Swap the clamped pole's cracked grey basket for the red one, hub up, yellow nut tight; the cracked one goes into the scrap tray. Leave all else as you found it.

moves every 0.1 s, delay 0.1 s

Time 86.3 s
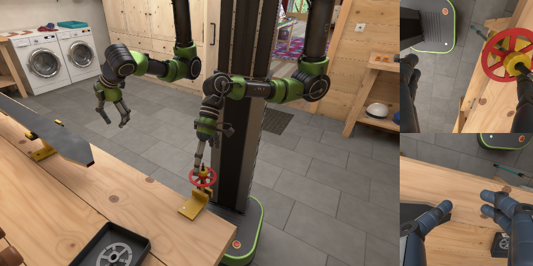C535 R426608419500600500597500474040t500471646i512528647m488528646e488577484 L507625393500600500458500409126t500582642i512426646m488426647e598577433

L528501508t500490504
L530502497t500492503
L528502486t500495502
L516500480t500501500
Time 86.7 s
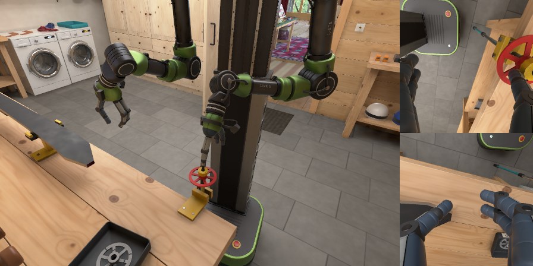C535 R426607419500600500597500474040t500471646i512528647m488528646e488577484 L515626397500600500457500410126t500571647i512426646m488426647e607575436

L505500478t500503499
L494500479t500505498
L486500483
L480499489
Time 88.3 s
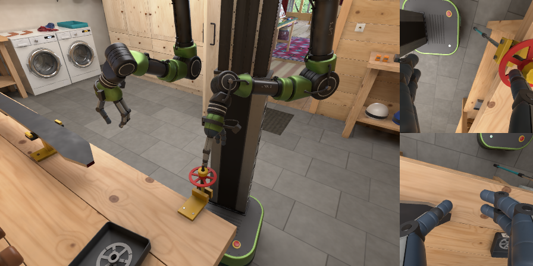C535 R426607419500600500597500474040t500471646i512528647m488528646e488577484 L516626397500600500458500409126t500572647i512426646m488426647e607575436

L503500474t500503498
L489500472t500503499
L482500472t500502499
L484499480
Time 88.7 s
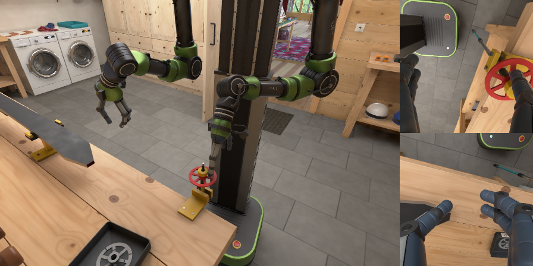C535 R426607419500600500597500474040t500471646i512528647m488528646e488577484 L517626389500600500458500409126t500574646i512426646m488426647e602576437

L490499489t500502499
hold
hold
hold
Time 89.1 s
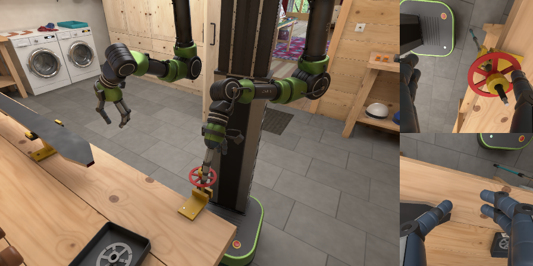C535 R426608419500600500597500474040t500471646i512528647m488528646e488577484 L513626385500600500458500409126t500575645i512426646m488426647e599576436

L496499496500493500500t500495500i500505500m500505500
L491499491500487500500t500488500i500513500m500512500
L487499487500482500500t500488500
L487499486500480500500t500489500i500511500m500510499
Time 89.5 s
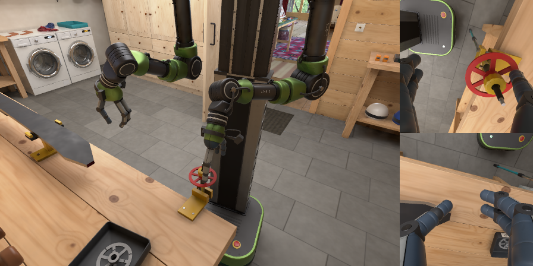C535 R426607419500600500597500474040t500471646i512528647m488528646e488577484 L512626383500600500463500407122t500570646i512432647m488431647e597577435

L487498485499479500500t500489500i500512500m500510500
L488498486499479500500t500488500i500512500m500511500
L488498486499480500500t500489500i500512500m500512500
L490499488500481500500t500489500i500512500m500511500
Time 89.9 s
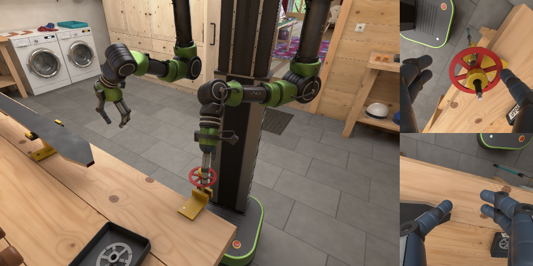C535 R426607419500600500597500474040t500471646i512528647m488528646e488577484 L508626378500600500486500401093t500556646i512447647m488445647e589578432

L493499492500475500500t500488500i500512500m500511500
L497499496500469500500t500488500i500512500m500512500
L499499499500464500500t500488500i500512500m500512500
L500500501500461500500t500488500i500512500m500512500
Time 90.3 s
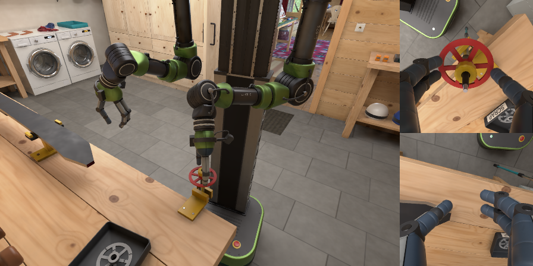C535 R426607419500600500597500474040t500471646i512528647m488528646e488577484 L505626375500600500518500402062t500540646i512462647m488460647e579578427

L500499501500461500500t500488500i500512500m500512500
L501499501500462499500t500488500i500512500m500512500
L501499500500473499500t500487500i500512500m500513500
Lt500492500i500505500m500512500
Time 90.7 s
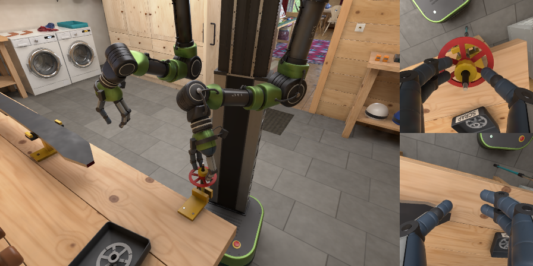C535 R426607419500600500597500474040t500471646i512528647m488528646e488577484 L505626375499600500554500416038t500528646i512474647m488472647e574578425

Lt500494500i500506500m500506500
Lt500498499i500502499m500501499
Lt500486494i500511496m500509496
L501500501t500475488i500519492m500518492
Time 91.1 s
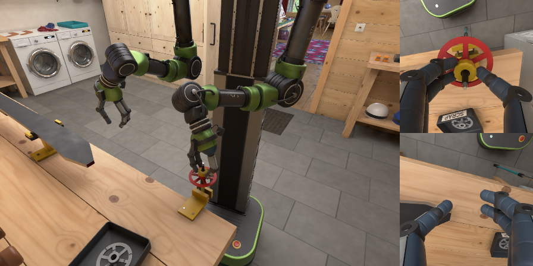C535 R426607419500600500597500474040t500471646i512528647m488528646e488577484 L505626375500600500565500424024t500521646i512480647m488480647e572578424

Lt500470485i500524490m500523491
Lt500469484i500526489m500525490
Lt500469483i500527488m500525489
Lm500525489
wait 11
L501499501500507500500
L501499501500514500500
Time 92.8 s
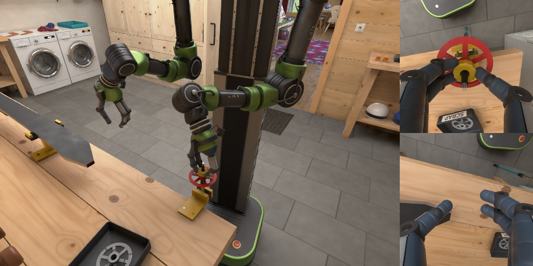C535 R426607419500600500597500474040t500471646i512528647m488528646e488577484 L505626375500600500564500423021t500519644i512481646m488481646e572578424

L501498501499521500500
L501498501499523500500
L501499502499524500500
L501499502500524500500
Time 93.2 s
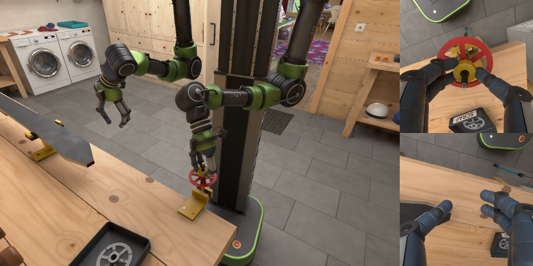C535 R426607419500600500597500474040t500471646i512528647m488528646e488577484 L505626375500600500549500413021t500519644i512481646m488481646e575578425

L501499502500524500500
L501498501500523500500
L501498502499519500500
L501498502499515500500
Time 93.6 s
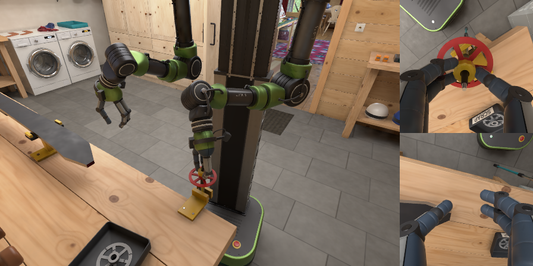C535 R426607419500600500597500474040t500471646i512528647m488528646e488577484 L505626375500600500525500403021t500519644i512481646m488481646e578578427

L501499501500498500500
hold
hold
hold
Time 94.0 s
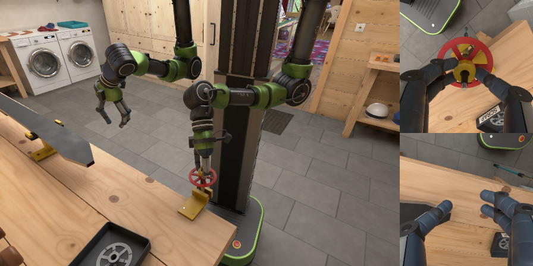C535 R426607419500600500597500474040t500471646i512528647m488528646e488577484 L505626375500600500521500402021t500519644i512481646m488481646e579578427

hold
Lt500476489i500521492m500519493
Lt500491497i500507498m500507498
Lt500501500i500499500m500499500
Lt500502500i500498500m500498500
Lt500503500i500497500m500497500
Lt500503500i500496500m500496500
Lt500509500i500492500m500491500
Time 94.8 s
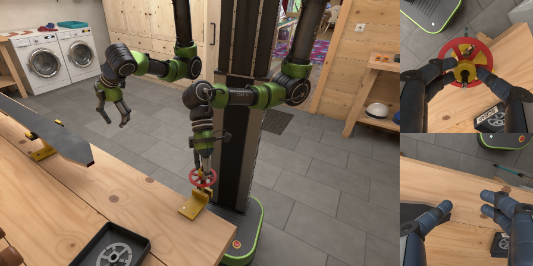C535 R426607419500600500597500474040t500471646i512528647m488528646e488577484 L505626375500600500522500402027t500522645i512478647m488479646e579578427

hold
hold
Lm500498500
L501498501
